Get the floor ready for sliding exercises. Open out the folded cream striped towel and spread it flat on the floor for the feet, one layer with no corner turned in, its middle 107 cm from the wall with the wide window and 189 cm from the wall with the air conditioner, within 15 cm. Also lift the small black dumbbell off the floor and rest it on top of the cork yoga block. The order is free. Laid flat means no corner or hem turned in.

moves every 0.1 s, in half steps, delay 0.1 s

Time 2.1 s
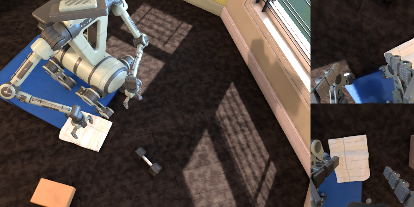C560 R404866412500600500441500419116e324778427 L477867468500600500441500419116e488811552

hold
R500504500 L500504500
R500514500e500514500 L500514500e500514500
R500520500e500520500 L500520500e500522500
R500514500e499516498 L500514500e500518500
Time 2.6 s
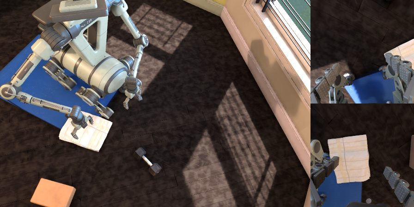C560 R404869412500600500441500420116e324781427 L477870468500600500441500419116e487813552

hold
hold
hold
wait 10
R515508498499500498494
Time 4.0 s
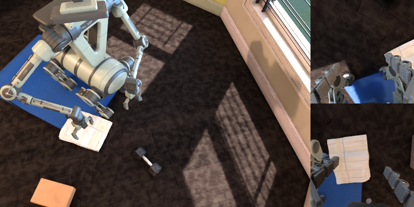C560 R404869412500600500441500420116e324781427 L477870468500600500441500419116e487814552

R534516495495502496500
R560526492493504492500
R579536490491504489500
R592542488489504488500
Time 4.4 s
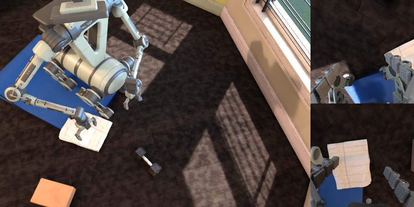C560 R413873410504600497439500421113e332792429 L477870468500600500441500419116e487814552

R596544488489504488500
R599546488489504485500
R599544488489504485500
R599544488488506486500
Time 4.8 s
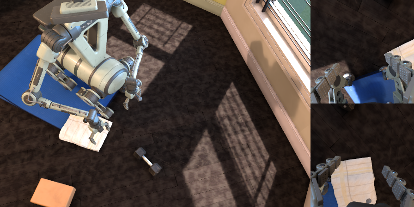C560 R434883408513599489437499423110e348806434 L477870468500600500441500419116e487814552

R601546487488506486500
R599546488488504486500
R598544487488504486500
R598544487489506484500
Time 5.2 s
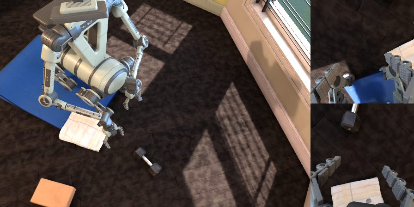C560 R457893405521596480434499425110e366815439 L477870468500600500441500419116e487814552

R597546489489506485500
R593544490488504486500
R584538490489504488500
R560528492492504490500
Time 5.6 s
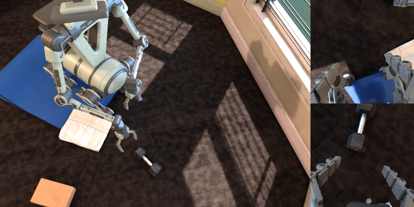C560 R478903402529591471431499428110e385819444 L477870468500600500441500419116e487814552

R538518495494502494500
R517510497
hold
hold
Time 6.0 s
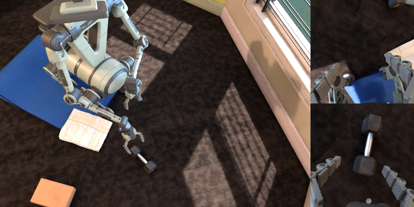C560 R485906401532589468430499429110e391819446 L477870468500600500441500419116e487814552

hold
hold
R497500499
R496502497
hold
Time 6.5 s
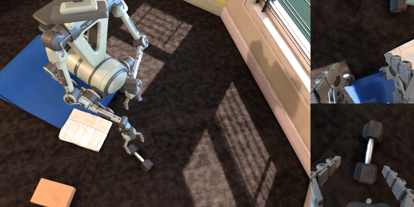C560 R485906401532589468430499429110e390819446 L477870468500600500441500419116e487814552

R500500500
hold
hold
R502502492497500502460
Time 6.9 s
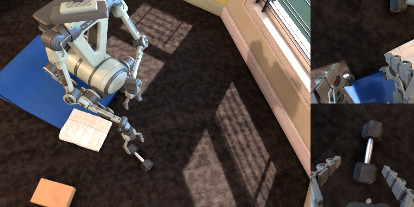C560 R485906401532589468430499429110e390819446 L477870468500600500441500419116e487814552

R504506482489500504460
R509514472483500507460
R513522465483500507500
R514534463488500507500
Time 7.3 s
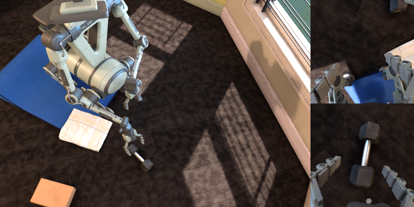C560 R486909397529587460430490429106e398818446 L477870468500600500441500419116e487814552

R514544467493500504460
R515542473497500502465
R513536482
R509526488
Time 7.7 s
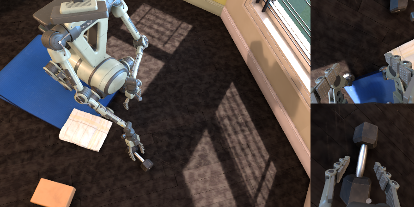C560 R489918390526586456431485429059e413813445 L477870468500600500441500419116e487814552

R502516492
R503506496
hold
R500500500
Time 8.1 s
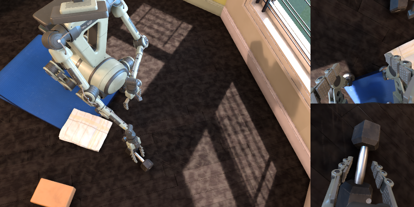C560 R490921388526586456431485429054e419810445 L477870468500600500441500419116e487814552

R500500500500500500460
R500502500500500500460
R500502500500500500460
hold
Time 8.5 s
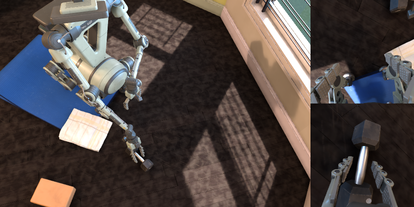C560 R490921388526586456431485430054e420810445 L477870468500600500441500419116e487814552

hold
R502500499500500500460
R502500499500500500468
hold
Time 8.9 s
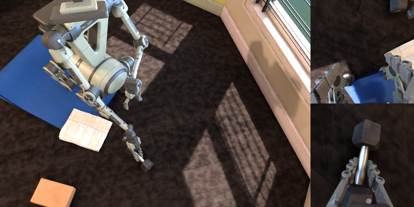C560 R490921388526586456431485429024e420810445 L477870468500600500441500419116e487814552

hold
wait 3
R499498498
R499494498
R499490498
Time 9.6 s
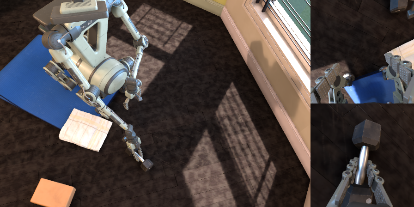C560 R490921388526586456431485429024e419810445 L477870468500600500441500419116e487814552

R497476499
R498460497
R502440492
R501418493
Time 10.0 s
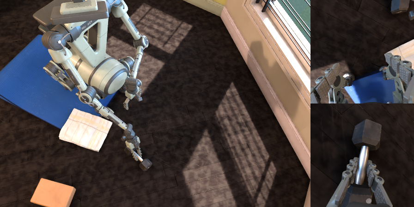C560 R488918389525587457431485430024e409814444 L477870468500600500441500419116e487814552

R495416491
R498422488e450506480
R501440490
R503456494
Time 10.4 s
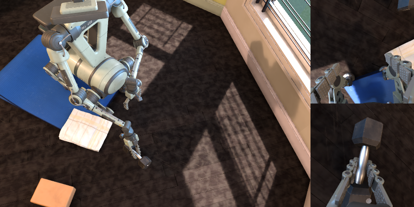C560 R486904388525587457431485430024e397816442 L477870468500600500441500419116e487814552

R504472495 L500500500
hold
hold
hold
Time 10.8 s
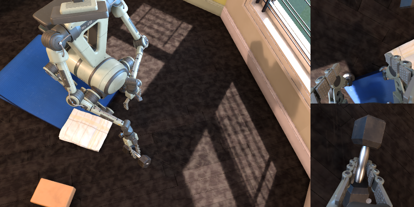C560 R486902387526586457431485429024e396816441 L477870468500600500441500419116e487814552

hold
hold
R490482494
R473476488497498499500
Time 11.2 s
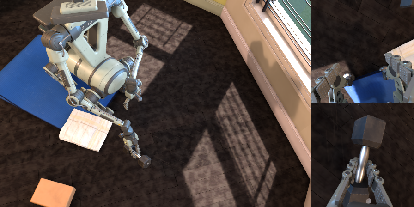C560 R486901387526586457431485429024e395816441 L477870468500600500441500419116e487814552

R447468475498496501500
R431462467498496501500
R420456460498496501500
R416456460499494503500
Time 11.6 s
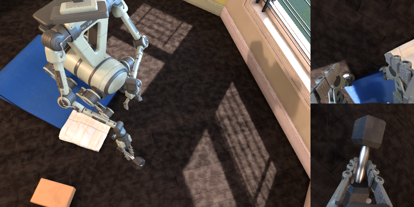C560 R472895381527587458433485427024e380815436 L477870468500600500441500419116e487814552

R414458456497494504500
R412464457497496504500e422470468
R410472458499496503500e425466468
R409478457499496503500e429462471
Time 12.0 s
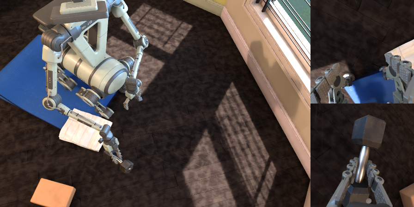C560 R453890372526587459437483424024e363809430 L477870468500600500441500419116e487814552

R408484455499496503500e434460475
R407486456497496504500e437458478
R407488456497496504500e442456478
R408488458497496504500e444454478
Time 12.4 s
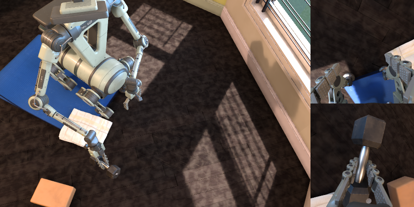C560 R433889363526588460441482422024e349800425 L477870468500600500441500419116e487814552

R407486456497496504500e448450476
R408486458499496503500e454448475
R408486458499496503500e460448477
R406486459497496504500e464448477
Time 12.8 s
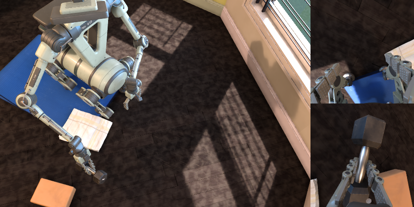C560 R413889353526588461444481419024e339789420 L477870468500600500441500419116e487814552

R406486459498496505500
R408486458498496505500
R408486458497494504500
R408488458500494504500
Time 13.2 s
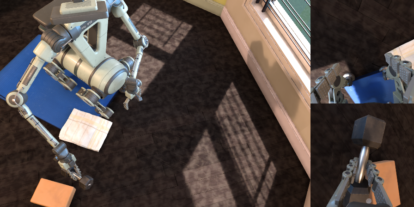C560 R393888344525589462448479417024e334778416 L477870468500600500441500419116e487814552

R405488457500496504500
R409484457497498504500
R413490459497498504500
R422498463497496504500
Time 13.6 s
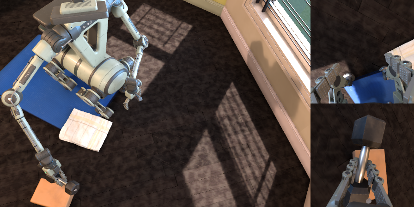C560 R373889336524590463452478415024e332775414 L477870468500600500441500419116e487814552

R433502466
R442506475
R459506479
R473502488
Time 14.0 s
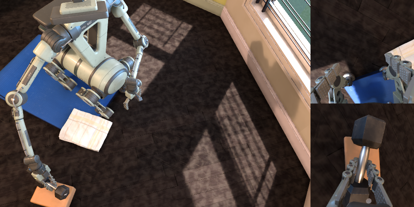C560 R361892330524590463453478415024e335783418 L477870468500600500441500419116e487814552

R487494493
R495488496
R500486496500500500500
hold
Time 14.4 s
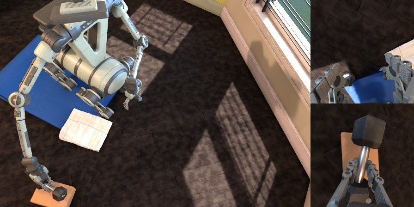C560 R360893329524590463453477415024e337784418 L477870468500600500441500419116e487814552

hold
R498488501
hold
hold
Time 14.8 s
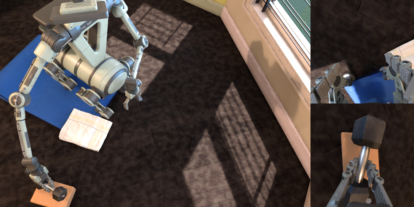C560 R360893329524590463453478415024e337784418 L477870468500600500441500419116e487814552

R499492498
R501500497
R501510497499500498500
R501514497
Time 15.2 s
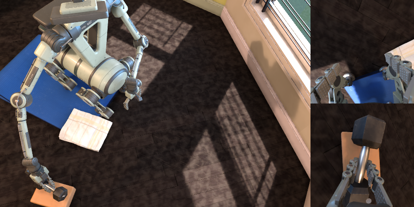C560 R360896329524590464453478414024e340787418 L477870468500600500441500419116e487814552

R499516498497500499500
R499514498
R497510499
R500508500
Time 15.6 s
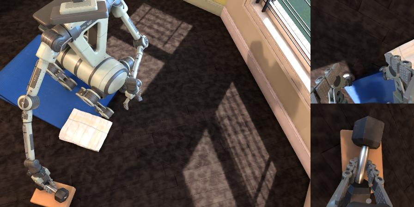C560 R360901329524590464453478414024e347792418 L477870468500600500441500419116e487814552

R500502500
R500510500501500497522
hold
hold
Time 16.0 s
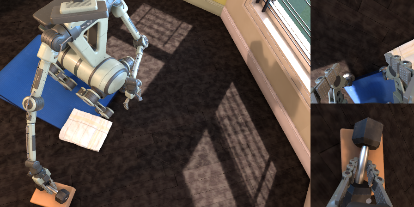C560 R360902328524590463453477414024e352794417 L477870468500600500441500419116e487814552

hold
hold
hold
hold
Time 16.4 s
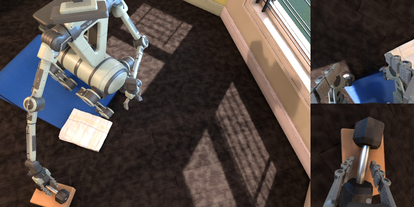C560 R360903329524590463453478414046e352794417 L477870468500600500441500419116e487814552

hold
R500498500
R498492501
R495482503
R495470507
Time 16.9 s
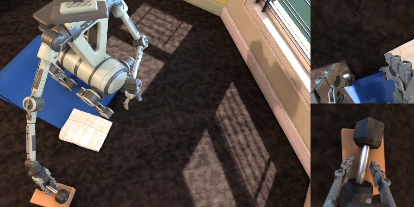C560 R360902329524590463453478415046e347793418 L477870468500600500441500419116e487814552

R494460510500500500500
R496452514
R499448519500500500500
R508442527e440412487
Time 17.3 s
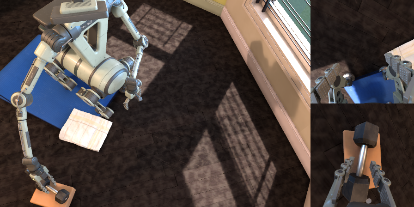C560 R359893331524590463453477415046e332781419 L477870468500600500441500419116e487814552

R519444538502500499524e455400477
R534460552505498502500
R546482566507496505500
R556500576510496506500
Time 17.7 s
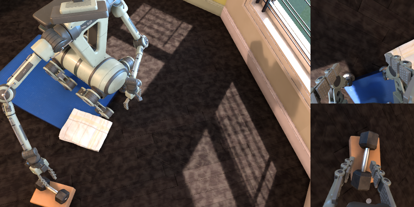C560 R364883341523591465454478414050e327761412 L477870468500600500441500419116e487814552

R564512581513496507500
R566520585514496508500
R565520583511496508500
R566520582511496508500
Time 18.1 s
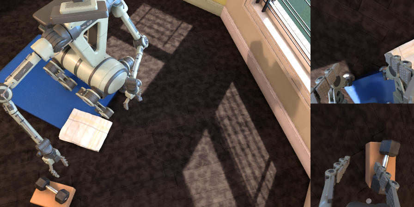C560 R377886359518595473458483411070e328762412 L477870468500600500441500419116e487814552

R567518579511496508500
R565520580512496509500
R564524581514496508500
R562530582513494507500
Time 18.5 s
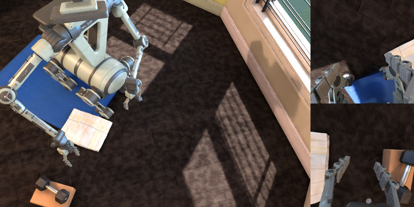C560 R392890377512598482462487408070e330773415 L477870468500600500441500419116e487814552

R561534581511494508500
R560538579512496509500
R557542578512496509500
R557544578511496508500
